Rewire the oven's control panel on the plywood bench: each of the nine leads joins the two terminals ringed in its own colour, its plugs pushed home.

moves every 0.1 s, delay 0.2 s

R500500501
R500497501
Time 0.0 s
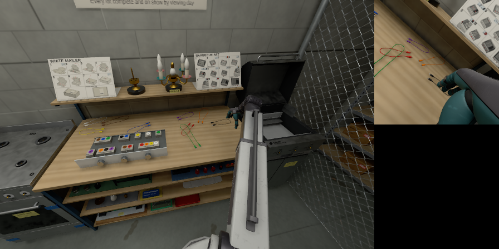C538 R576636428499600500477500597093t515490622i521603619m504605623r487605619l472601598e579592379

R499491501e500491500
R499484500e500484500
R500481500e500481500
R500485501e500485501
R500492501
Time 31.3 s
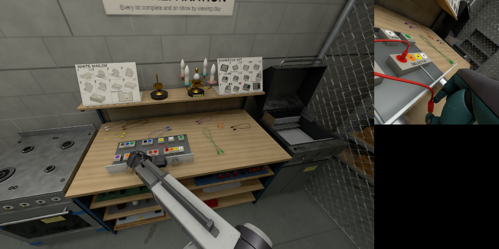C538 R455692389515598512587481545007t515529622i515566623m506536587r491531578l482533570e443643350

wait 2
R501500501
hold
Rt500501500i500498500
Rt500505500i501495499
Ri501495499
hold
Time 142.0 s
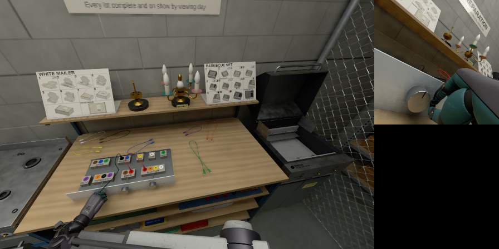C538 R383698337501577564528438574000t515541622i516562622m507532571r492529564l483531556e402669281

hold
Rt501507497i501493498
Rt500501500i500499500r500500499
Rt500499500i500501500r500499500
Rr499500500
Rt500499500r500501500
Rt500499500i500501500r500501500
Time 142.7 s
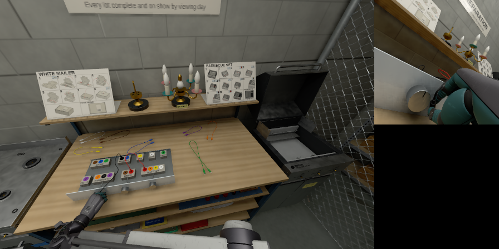C538 R383698337501577564528438574000t515540622i515564623m507532571r492528564l483531557e402669281

Rt500497500i500503500
Rr500500499
Rt500496500i500503500m500500503r500500502l500500502
Rt500493500m499502506r499501507l500500504
R503494500t500493500m499501506l500500509
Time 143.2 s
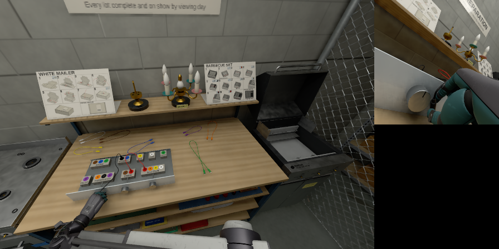C538 R383698337501577564528438574000t515536622i516567623m507532571r493529565l483531557e402669281

R508480497500501500500r499500504l500500505
R514474493m500500507r500500505l499501505
R518484491m500501506r500500504l499502504
R518497492i499499500m500501506r500501503
R510501496i499498500r500502503l500501505
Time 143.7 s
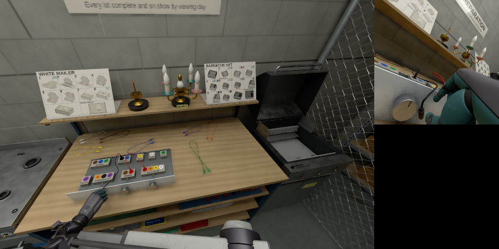C538 R388691334501577564528438574006t515530622i516568623m507533581r492530574l482532565e407662279

R503501499i500498500m500501503r500501503
hold
Rm500501502
R499502502m500501502
R495507504500498500500m499502501
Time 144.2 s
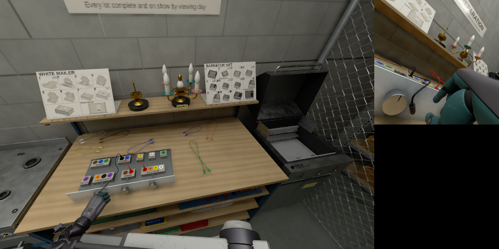C538 R390691333501577564528438573006t515530622i515566623m507535585r492531578l482533570e409663277

R492512506500496501500
R490514507499496501500
R490512507499496501500m500500501
R491508506
R493504506
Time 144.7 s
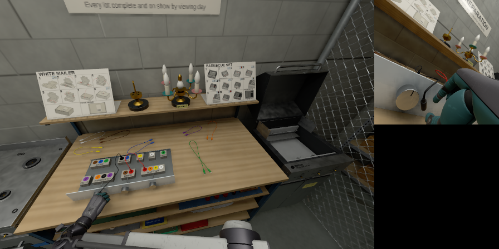C538 R385697335497577564525439575006t515530622i515566623m506536586r492531578l482533570e407667279

R495502505
R497501504
R498500503
R499500502
hold
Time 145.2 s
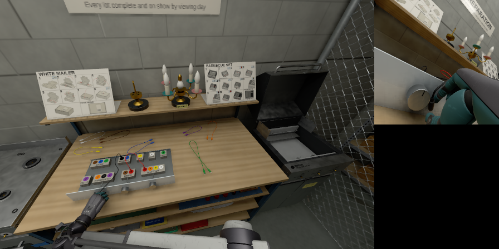C538 R383698337497577564524439575006t515530622i515566623m506536587r492531578l482533570e405669281

hold
Rt500501500i499502500l500500501
Rt500504500i500499500
Rt500505500
hold
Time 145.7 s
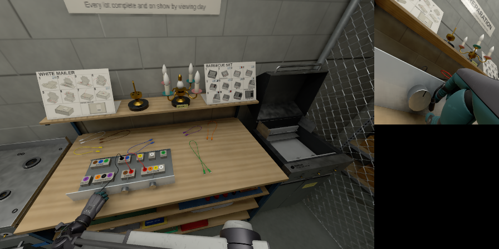C538 R382698337496577564524439575006t515530622i515567623m506536587r492531578l482533570e405669281

Rt500504500i500498500
Rt500504500i500498500
Ri500498500
Rt500504500i501496499
Rt500504500i501495499
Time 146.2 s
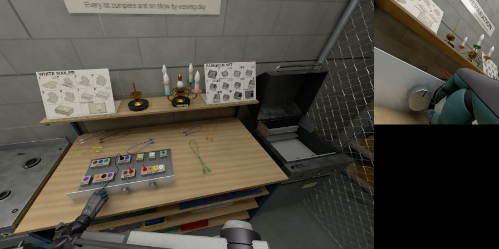C538 R382698337496577564524439575000t515536622i515564623m506536587r492531578l482533571e405669281

Rt500504500i500498500
Rt500502499i499503501m500500499
Rt500507497i500498500m500499497r500500497l501499498
Rt501512495i501491498m500498496r500499496l502499496
R501498501m500498496r500499496
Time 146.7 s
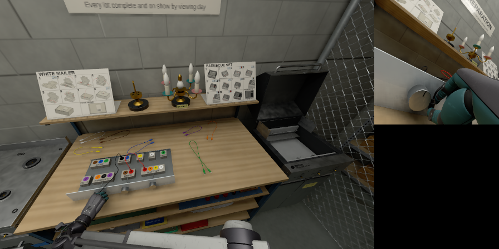C538 R382698337496577564524439575000t515539622i515564622m506536587r492531578l482533570e405669281

R501497501i502490498m501498496r500499496l502499496
R500495501t501511496m501498496r500499496l501499496
R500494501i501491498m500498496r500499496l501499496
R500492501t501512496i501491498m500498496r500499496l501499496
R501491501t500509497i500496499m500498496r500499496l501500496
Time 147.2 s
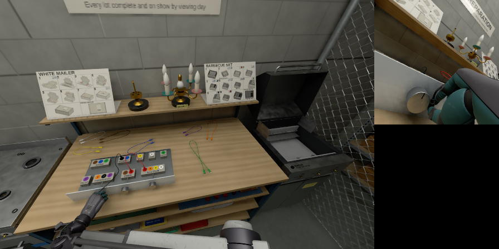C538 R382697337496577564524439575000t515541621i516561622m507535583r492530572l483531563e405667281

R501493501t500507498i500498500m500499496r500499496
Rm500499496r500500497l500501499
Rm500499496l500501501
Rm501499496l500501502
hold
R501502502
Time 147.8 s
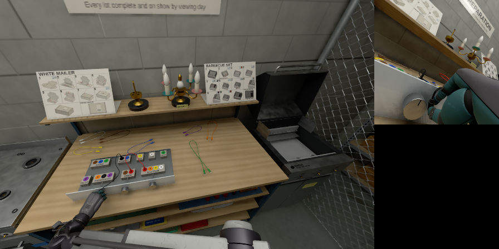C538 R382694337496577564524439575000t515541622i516562622m507534578r492529568l483531560e405665281

R501506502
R501507501
R500506501
R500505501
R501504501
R501502501
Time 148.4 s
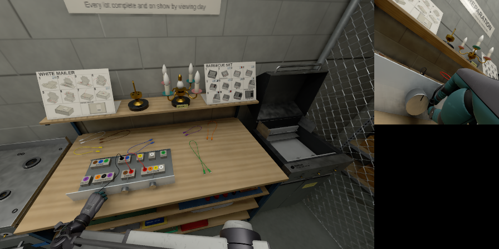C538 R382697337496577564524439575000t515541622i516562622m507534578r492529568l483531560e404668281

hold
hold
Rt500503499i500498500m500499499r500501500l500500501
Rt500501500i500499500m500499500r500501500l500500501
Rt500499500i500501500m500501500r500499500l500500499
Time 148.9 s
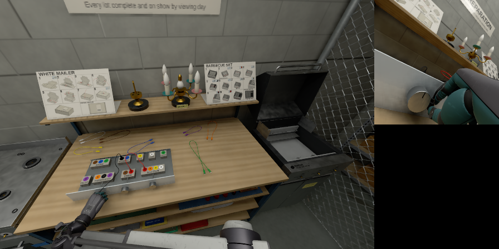C538 R382698337496577564524439575000t515542622i516562622m507534578r492529568l483531560e405668281

Rm500500499r500499500l500500499
Rt500499499i500501500m500500499
Rt500499500i500501500
Rt500496500i499504500l500500501
Rt500490500i500506500m500501504r500501504l500500505
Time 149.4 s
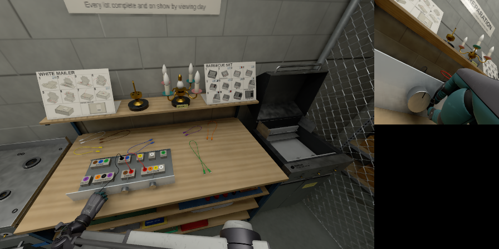C538 R382698337496577564524439575000t516540622i516564622m507535577r492529569l483531560e405668281

Ri500505500m500501506r499501503l500500504
Ri500502500r499501503
R503494500m499501505r499501503l500500505
R508480498m499501504r500501503
R514474495t500499500r500501503l500500505
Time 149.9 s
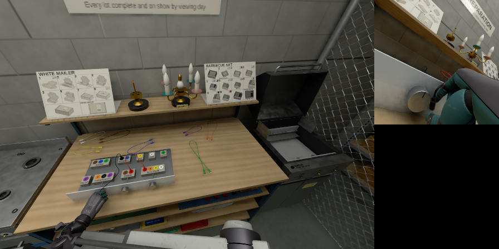C538 R382698337496577564524439575005t515531622i516568622m507535582r492530572l483531564e405668281

R519484492500500499500i500498500r500501503
R518497492l500501502
R510501496l500501502
R503501500
hold
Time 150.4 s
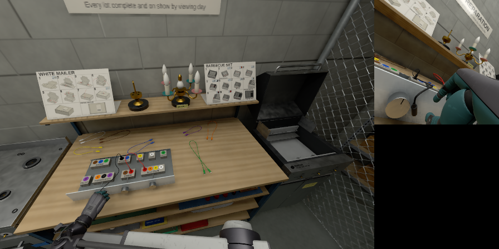C538 R390691334497577564524439575007t515529621i515567623m506536586r491531578l482531569e412662278

Rl500501501
R499501502499500501500
R494506504498500502500
R490511506498500503500
R488513506498500503500
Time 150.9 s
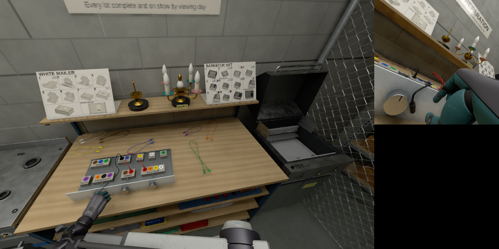C538 R389691334496578563524440576007t515529621i515566623m506536586r491531578l482532570e411662278

R489511506497500503500
R491507506498500502500
R493503506
R495501505
R496501504
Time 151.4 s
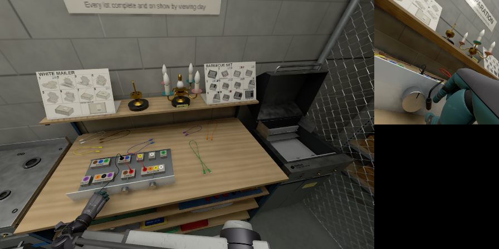C538 R383697336493579560527443578007t515529621i515566623m506536586r491531578l482532570e406666281

hold
R499500502
hold
hold
Ri500504501
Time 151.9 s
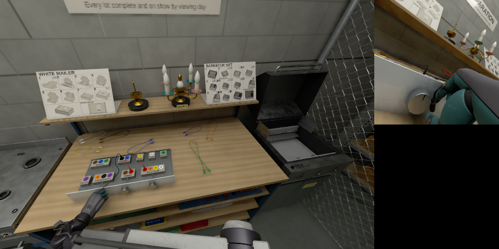C538 R382697337493579560527443578006t515529621i515566622m506536586r491531578l482532570e405666282

Rt500503500i500501500
Rt500504500i500499500
Ri500498500
Rt500503500i500499500
Rt499503501i500499500
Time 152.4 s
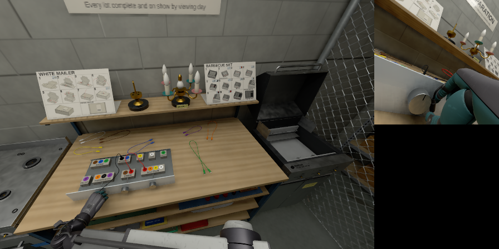C538 R382697338493579560527443578003t515532621i515565622m506536586r491531578l482532570e405666282

Rt500503501i501497500
Rt500503500i501495499
Rt500505500
Rt500505499i500496499
Rt500501499i499504500
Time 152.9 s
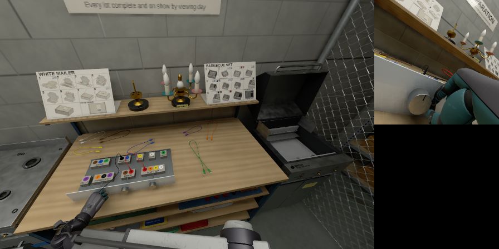C538 R382697338493579560527443578000t515536622i516562622m506536586r491531578l482532570e405666282

Rt501505497i500499500m500499499r500500498l500500499
Rt501510496i501493499m501498496r500499496l501499496
Rt501511496i501490498
Rm501498496r500499496l502499496
R501499501t501511496i502489497m500498496r500499496l502500496
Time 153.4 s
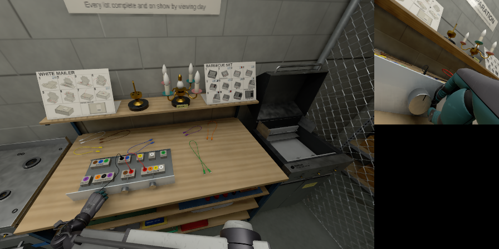C538 R382697338493579560527443578000t516539621i516563622m506536585r491531577l482532569e405666282

R501497501m500498496r500499496
R500495501m500498496r500499496l501499496
R500493501i501490498m500499496r500499496l500499496
R501492501m500499496r500499496
R501491501m500499496r500499496l500500497
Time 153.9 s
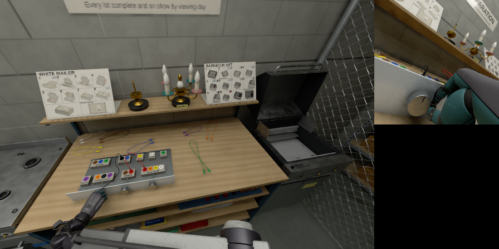C538 R381696338493579560527443578000t516539621i516561622m507534581r492529571l484531562e405664282

R501494501m500499496r500499496
Rt501512496m500499496r500500496l500501498
Rm500499496r500500496
Rm500499496
R501499501t501514495i502489497m500500496r500500497
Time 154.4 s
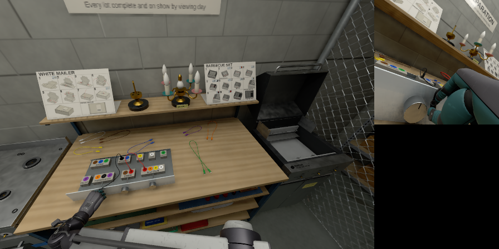C538 R381693337493579560527443578000t515539622i516561622m507532575r492528566l483531557e405662282

R503489501
R505475501
R503459502500501502500
R497449505499502504500
R490450512496505509500
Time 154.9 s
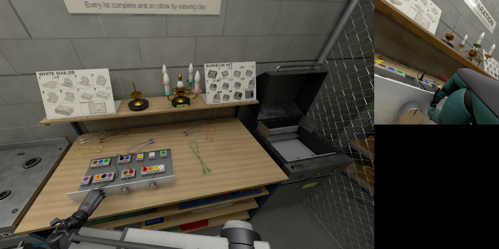C538 R382688337493579560527443578000t515540622i516562622m507532571r492528564l483531556e406658282

R486457520494510516500
R486469525493513520500
R488478527493514521500
R490488527492515521500
R492498528491517520500
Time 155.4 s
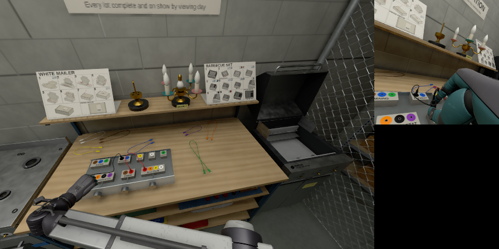C538 R377665344483582555548458577000t515541622i516562622m507532571r492528564l483531556e399635290

R494509529491518518500
R496520528491518515500
R498530522492515511500
R500537515494511507500
R501534508497506504500
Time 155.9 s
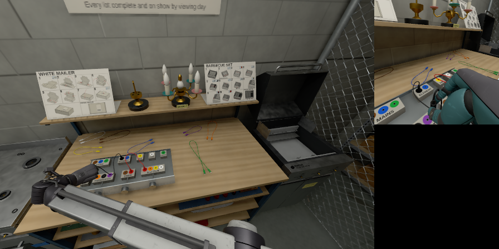C538 R372668360471582549582494557000t515541622i516562622m507532571r492528564l483531556e389630311

R501525504
R502514501
hold
R501501501
R500500501
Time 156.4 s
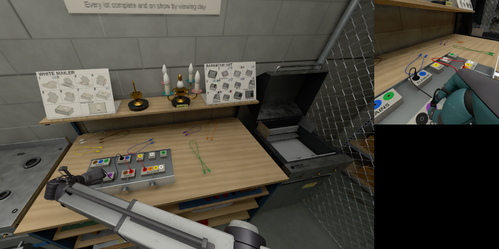C538 R372682362471582549586500551000t515541622i516562622m507532571r492528564l483531556e388639313

hold
hold
R497505506500500499500t502516494i502484496r500501499l501500501
R493511512501500498500t503526487i504473490m500500501l501500502
R491514514502500498500t505533481i506465485
R492513513502500498500t505534480i506465484m501500500
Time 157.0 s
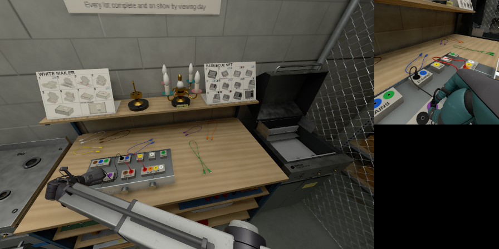C538 R371684363472583549586499551000t515541622i516562622m507532571r492529564l483531556e387640314

R496512508m500500499l500500501
R499511503i506465484
R501508501t506534479m500500499
R501504501
R501502501
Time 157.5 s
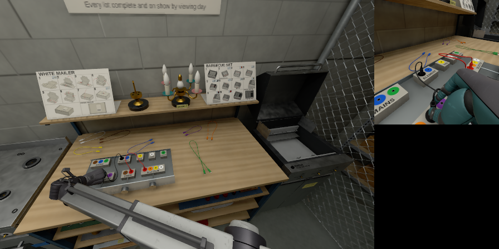C538 R368691367474582550586496551000t514541622i516561622m507533571r492529565l483531557e382648318

hold
hold
hold
R500499502500500505500
R501499502499499509500
R501500501499499507500
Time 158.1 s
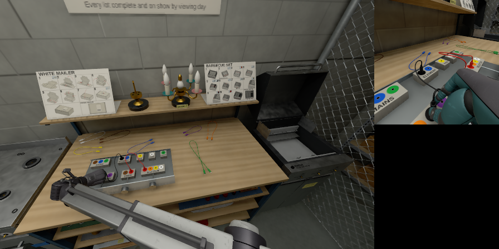C538 R368691368473582550586497551000t513541622i516561622m507533571r492529565l483531557e383648318

R501501501
R500503502
R501504502
R501504501
R501505501
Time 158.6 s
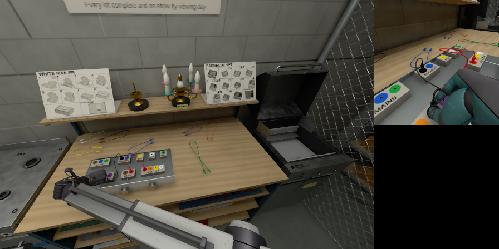C538 R367692368466580550586504552000t513542622i516561622m507533571r492529565l483531557e385649318

R501507501
R500508501
R500510501
R500510502
hold
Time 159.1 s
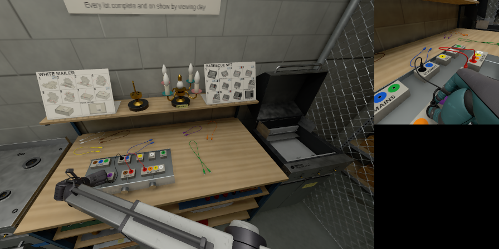C538 R367693366467580550586504551000t514542622i516561622m507533571r492529565l483531557e384649316

R499509502
hold
hold
hold
R500509502
